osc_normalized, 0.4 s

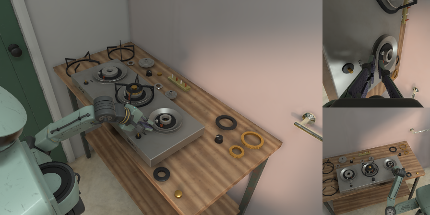R 648 171 100, 71 0 -71, 71 0 71, 8. Base. Camera 219 -454 840, 47 59 -65, 79 -61 1

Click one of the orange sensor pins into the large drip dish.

[-0.055, 0.001, 0.284, 0.000, 0.308, 0.001, 0.85, 0.000, 0.000, 0.000]
